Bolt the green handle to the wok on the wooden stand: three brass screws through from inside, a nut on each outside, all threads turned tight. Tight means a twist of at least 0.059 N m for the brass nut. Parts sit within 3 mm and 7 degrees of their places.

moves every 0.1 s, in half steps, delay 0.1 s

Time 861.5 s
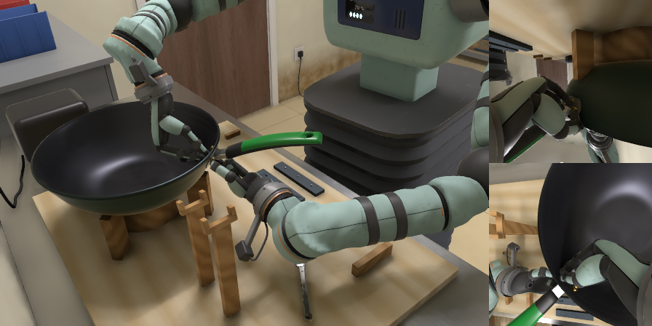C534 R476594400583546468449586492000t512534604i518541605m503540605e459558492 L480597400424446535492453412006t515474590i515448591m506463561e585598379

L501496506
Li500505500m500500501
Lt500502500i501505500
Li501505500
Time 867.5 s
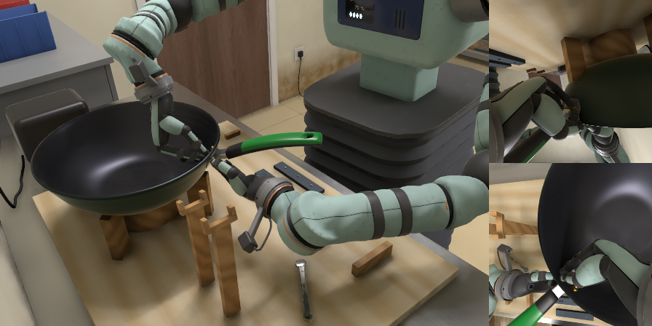C534 R476594400583546468449586492000t512534604i518541605m503540605e459558492 L480597400425446538500443418005t514474590i515450591m505463560e587600380

L503494502512506494500i499496501
Li500496501
hold
hold
Li499496502
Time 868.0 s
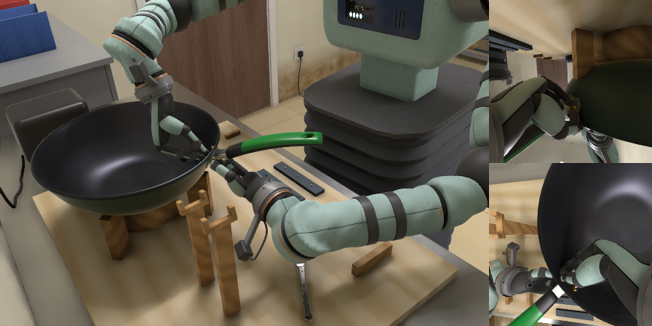C534 R476594400583546468449586492000t512534604i518541605m503540605e459558492 L480596400424446536492453412006t514474590i515448591m505463560e584599380

R504498501
hold
Li499496502
L502498504i499495502
hold
Li499495502
hold
Li499495503
Lt501496500i500501501m500500503
Li500504501
L502500507t500496500i500505500
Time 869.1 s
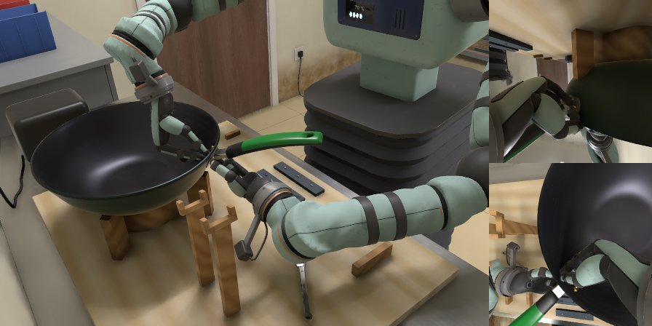C534 R476594401583546468449586492000t512534604i518541605m503540605e459558492 L480597400424446536492453412004t515472590i515449592m506463561e584599380

Lt500499500i501505500
Lt500502500i501505500
Li501505500
L500496503491496506500t500498499i500502499
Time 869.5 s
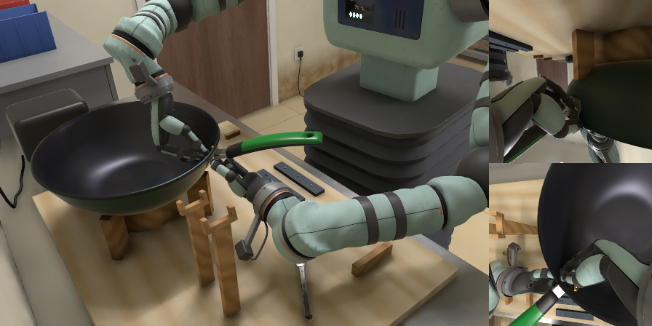C534 R476594400583546468449586492000t512534604i518541605m503539605e459558492 L480597400424446536492453412001t514472591i516454592m506463563e584599380

L502498501464484520500t500495498i500502498m500500498
L500498500442474533500m500500497
L500498500431472538500t501494498i501503498e525516507
L500498500426472537500m500500497
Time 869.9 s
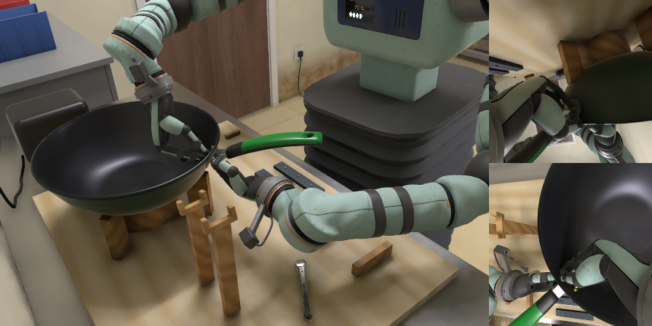C534 R476594400583546468449586492000t512534604i518541605m503539605e459558492 L480597400428445543514428432000t514472590i516455591m506463561e588600380

L500498500426472534500
L502496501434476530500t500494498i500504498m500500498
L502496501462488516500i500505498m500500498
L502496501489496504500
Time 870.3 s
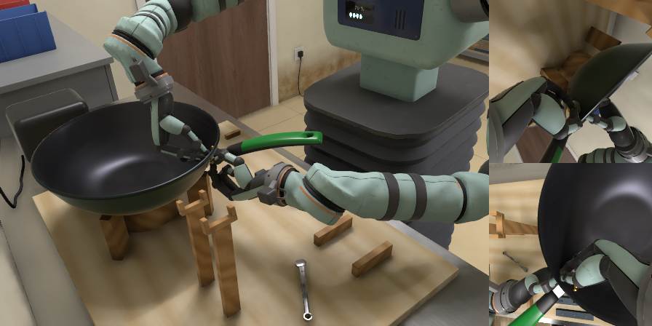C534 R476594401583546468449586492000t512534604i518541605m503540605e459558492 L480598401431454556542412478000t515471590i516455592m506463558e594603381

L500496503t500493497i501507496m500500498
Lt501492497m500500498
Lt500495498i501505497m500500499
Lt500499500i500501500m500500501
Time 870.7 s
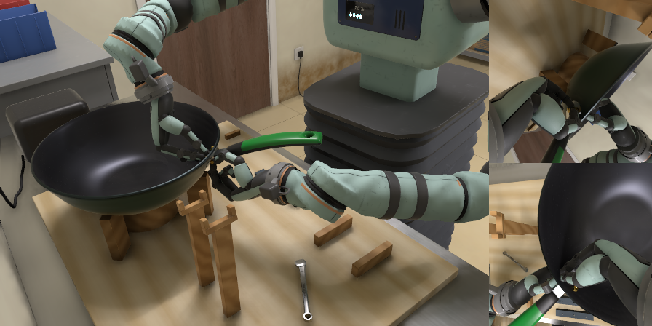C534 R476594400583546468449586492000t512534604i518541605m503539605e459558492 L480598400431454556542412480000t515471590i516455592m506463556e595603381

L500494503t500501500i500499500
Lt500502500i500498500
L500494503508504496500t500503500i500497500
L503496502538514484500t500503500i500497500
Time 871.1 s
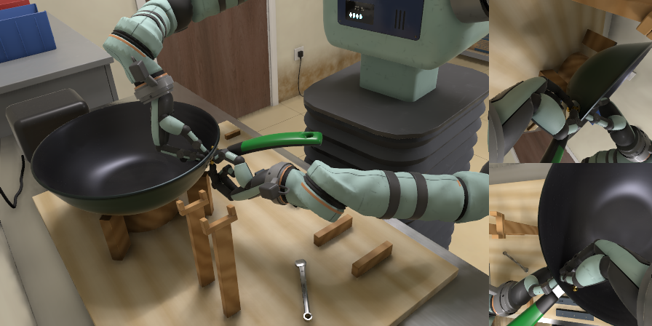C534 R476594400583546468449586492000t512534604i518541605m503540605e459558492 L480597401431454556541412477002t515472590i516453592m506463557e594603380

L503498502565522471500t500504500i499496500
L502496501574526466500t500502500i499495500m500500502
L503496500572528465500t500499500m500500504
L503494502571528463500t500499500
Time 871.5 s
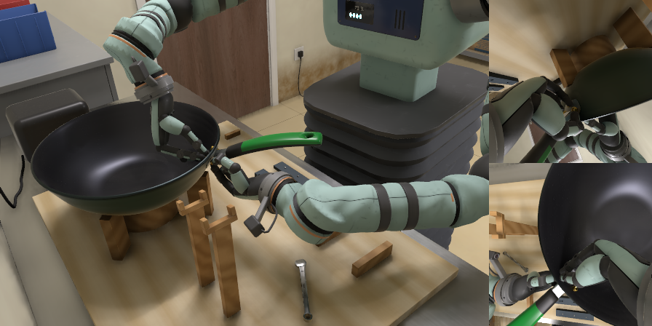C534 R476594400583546468449586492000t512534604i518541605m503540605e459558491 L480597400428446544516426434007t515475590i515449592m506463558e590601380

L503494502561526466500
L502494501533516483500
hold
L502494504500500500500i500498501
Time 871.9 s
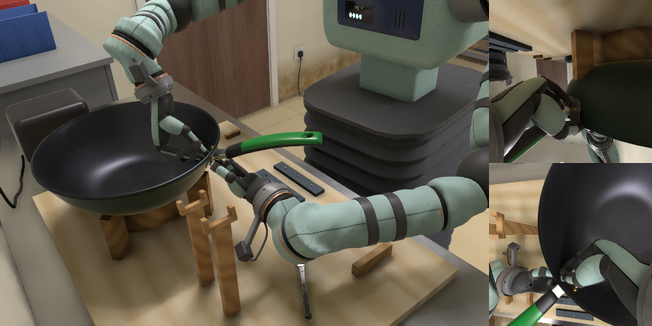C534 R476594400583546468449586492000t512534604i518541605m503539605e459558492 L480597400424446535492453412006t515474590i515448591m506463561e584599379

hold
hold
Li499498501
hold
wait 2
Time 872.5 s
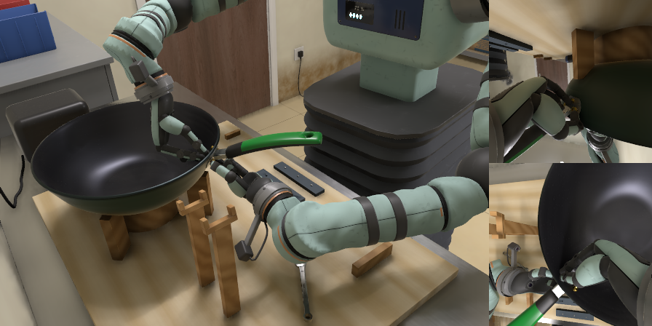C534 R476594400583546468449586492000t512534604i518541605m503539605e459558492 L480597400424446536492453412006t515474590i515448591m506463561e585599379

Li499497502
hold
Lt500496500i500503501m500500502
L501498506t500495500i500504500
Li501505500
Lt500502500i501505500
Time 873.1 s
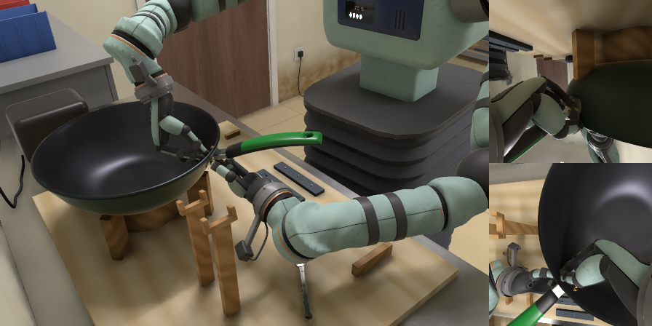C534 R476594400583546468449586492000t512534604i518541605m503539605e459558492 L480597400424446536492453412003t515472590i515450592m506463562e585599379

Lt500502500i500505500
Li500505500
L500496503488494506500t500499500i500501500
L502498501461482521500t501495498i501502498m500500498e514508505
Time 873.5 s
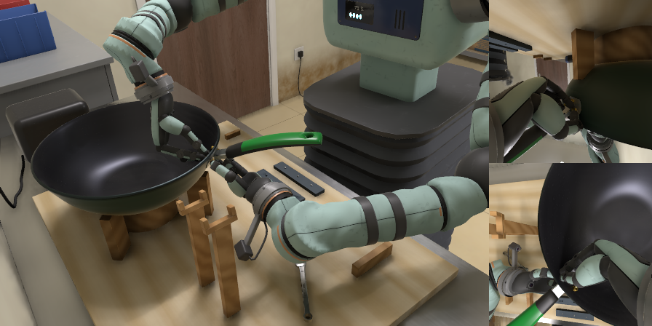C534 R476594400583546468449586492000t512534604i518541605m503540605e459558492 L480597400424446536492453412002t514473590i516455592m506463563e584599380

L502498501439474534500m500500497
L502498501428472538500t501494498i501503498
L500498500426472537500m500500497
L500498500426474534500t500494498i500504498
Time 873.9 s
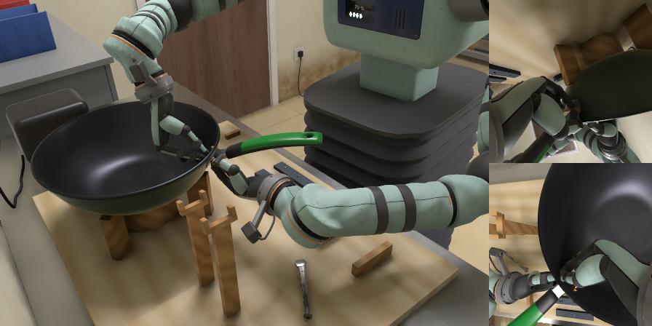C534 R476594400583546468449586492000t512534604i518541605m503540605e459558492 L480597400429446545519423439001t515472590i516455591m506463560e590601380

L502496501437478527500t500493498i500505498m500500497
L502496501465488516500t500493497
hold
Lt500492496i501507496m500500498
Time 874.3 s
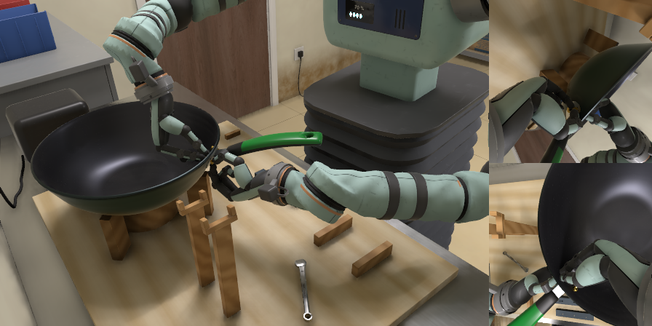C534 R476594400583546468449586492000t512534604i518541605m503540605e459558492 L480598400431455556542412480000t515472591i516455591m506463557e594602380

hold
Lt501491495i502508495m500500498
L502494504t500495498i501504498m500500499
Lt501500500i500500501m500500501
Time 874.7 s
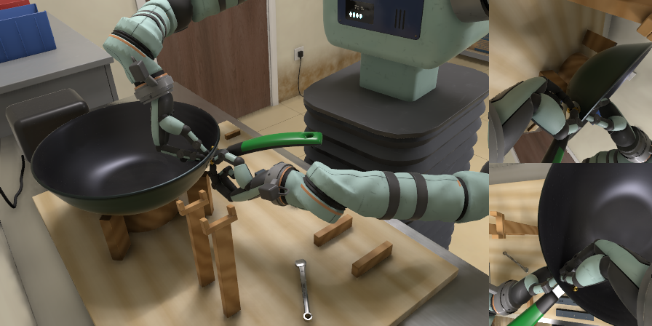C534 R476594400583546468449586492000t512534604i518541605m503540605e459558492 L480598400431454556542412480000t515472591i516455591m506463555e594602380

Lt500501500i500499500
Lt500502500i500498500
L502494504519506492500t499503500i499497500
L502496504549516479500t499504500i499497500
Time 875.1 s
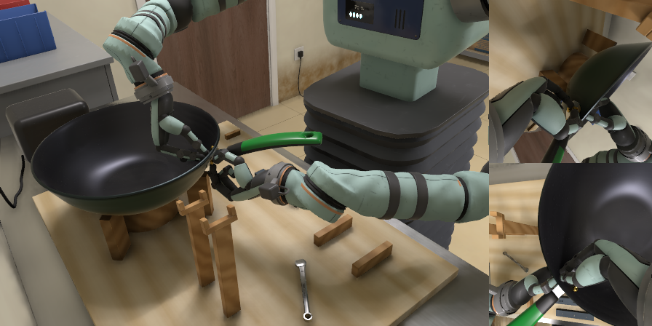C534 R476594400583546468449586492000t512534604i518541605m503539605e459558492 L480597400431454556542412480002t516472591i516454591m506463556e595602380

L502496501566524470500t500503500i499496500
L503494500572528465500t500500501i499496500m500500503e466492502
L504496501572528465500t500499500m500501504
L503496502571528463500i500497500m500500504
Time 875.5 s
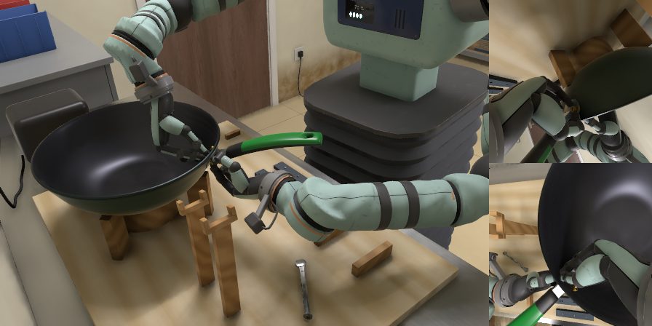C534 R476594400583546468449586492000t512534604i518541605m503540605e459558492 L480597400428446545517424437007t515476591i515450591m506463557e589601380

L502494501553524470500
L502494501525512487500
Li499498501
hold
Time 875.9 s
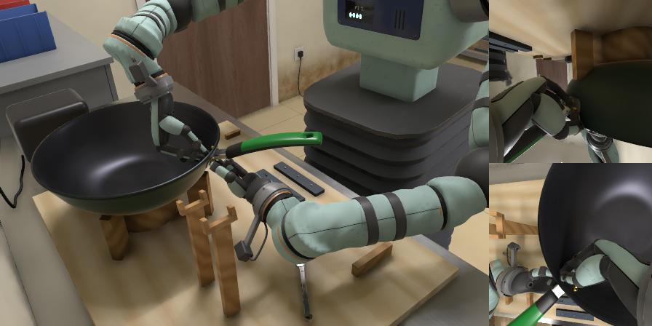C534 R476594400583546468449586492000t512534604i518541605m503539605e459558492 L480597400424446535492453412007t515475591i515448591m506463560e584599380

hold
hold
L502496504t500498500i500500501m499500502
L501498506t500495500i500504501
hold
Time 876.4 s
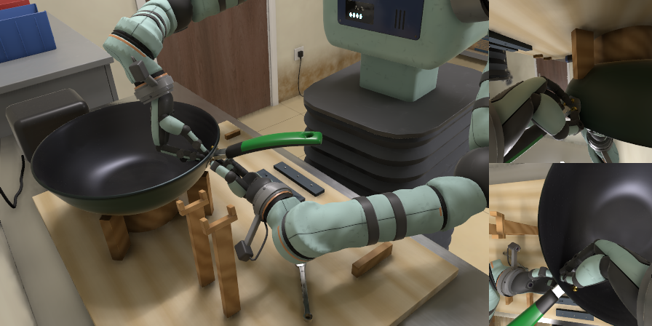C534 R476594400583546468449586492000t512534604i518541605m503539605e459558492 L480597400424446535493453412006t515474590i515448591m505463561e584599380

Lt500499500i501504501
Lt500502499i501505500
L500496503495498504500i501505500
L500496503469486517500t500501500i500505500
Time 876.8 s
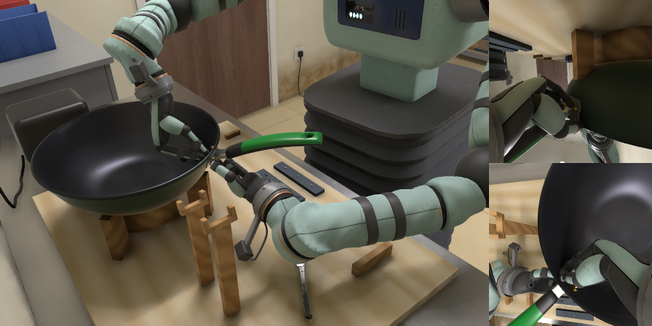C534 R476594400583546468449586492000t512534604i518541605m503540605e459558492 L480597400424446536493452413002t515473590i516454592m505463562e584599380

L500498503443476532500t500498500i500500499
L502498501432472536500t500495499i500501498m500500499
L500498500428472535500m500500497
L500498500426472534500t500495498i500503499
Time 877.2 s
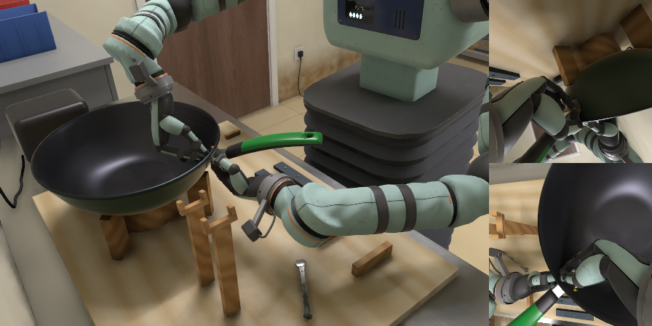C534 R476594400583546468449586492000t512534604i518541605m503540605e459558492 L480597401429447546521422441000t515472590i516455591m505463562e589601380

L500496500431476531500t500496499m500500497
L502496501457486520500
Lt501495498i501504498m500500498
Lt500495498i501506497m500500498
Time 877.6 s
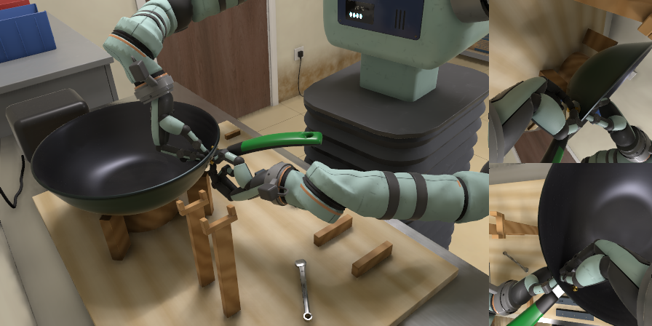C534 R476594400583546468449586492000t512534604i518541605m503540605e459558492 L480598400431454556542412480000t515471590i516455591m505463558e594602380

Lt500494498m500500498
Lt500495498i501505497
Lt500498499i500502499m500500501
L502494501t500501500i500499500
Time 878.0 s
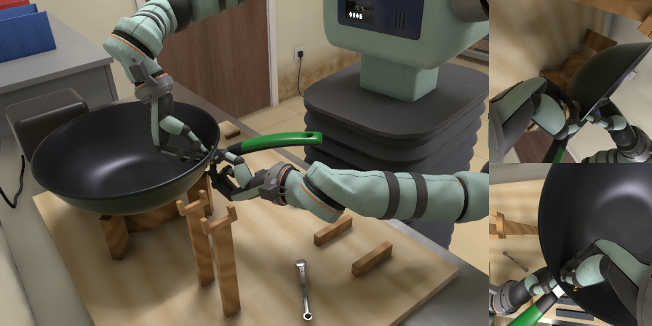C534 R476594400583546468449586492000t512534604i518541605m503540605e459558492 L480598400431454556542412480000t515471590i516455591m505463557e594602380

Lt500502500i500498500
L502494504504500498500t500503500i500498500
L502496504531510486500t500503500i500497500
L503496502561522473500t500504500i500497500
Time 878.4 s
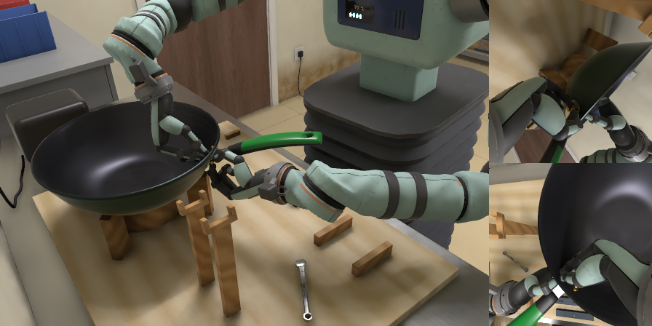C534 R476594400583546468449586492000t512534604i518541605m503540605e459558492 L480597401431453555540412475003t515473590i516453591m505463558e594602380

L503496500573526467500t500502500i499495500m500500501
L503496500572528465500t500500501m500500503
L503494502571528463500t500498500
L503494502565528464500e464494510
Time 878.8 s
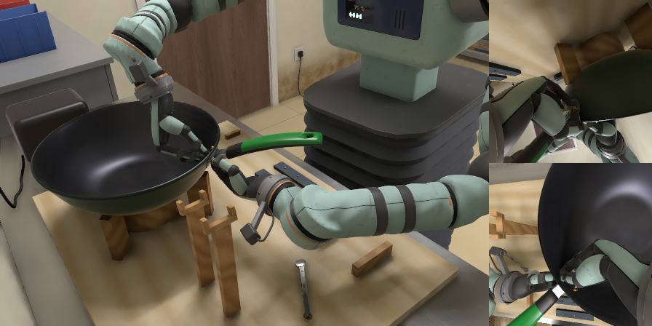C534 R476594400583546468449586492000t512534604i518541605m503540605e459558492 L480597400427445541509433426007t515475590i515449591m505463560e589600379

L502494501540518478500t500499500i500498501m500500501
Li499498501
Li499498501
hold
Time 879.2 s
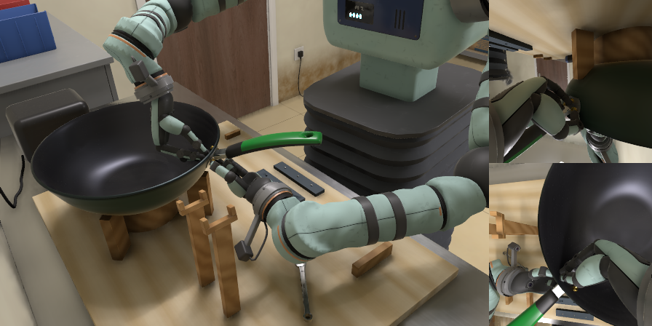C534 R476594400583546468449586492000t512534604i518541605m503540605e459558492 L480597400423446535492453412006t515474590i515448591m505463561e584599380

Lt500497500i500501501m500500502
L501496506t500495500i500504501
Lm500500501
L501496506t500501500i500504501
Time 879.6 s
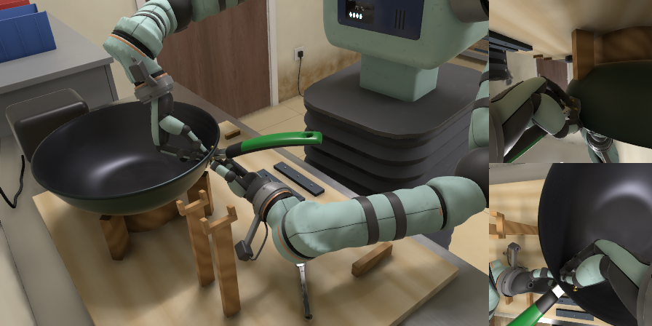C534 R476594400583546468449586492000t512534604i518541605m503539605e459558492 L480597400423446536492453412002t515471591i515451591m505463562e584599380

Li501505501
Li501505500
L500496503495498504500i501505500
L500496503469486517500t500497499i500501498
